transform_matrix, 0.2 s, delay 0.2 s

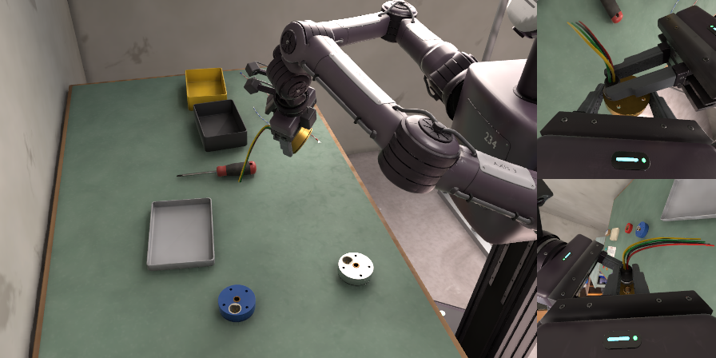R 481 -189 204, 25 89 -38, 36 -45 -82, 19. L 446 -188 189, -20 -36 -91, -62 -68 40, 72. Camera 667 704 815, -14 -76 -63, -99 16 1
right matrix: 0.901 0.358 0.246 0.481 -0.066 -0.447 0.892 -0.189 0.429 -0.820 -0.379 0.204; gripper: 0.019
left matrix: 0.762 -0.616 -0.197 0.446 -0.641 -0.676 -0.365 -0.188 0.091 0.404 -0.910 0.189; gripper: 0.072

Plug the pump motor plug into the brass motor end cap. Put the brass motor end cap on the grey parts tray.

right matrix: 0.904 0.346 0.252 0.468 -0.066 -0.469 0.881 -0.182 0.423 -0.813 -0.401 0.196; gripper: 0.000
left matrix: 0.761 -0.620 -0.193 0.448 -0.642 -0.673 -0.369 -0.189 0.099 0.404 -0.909 0.192; gripper: 0.062
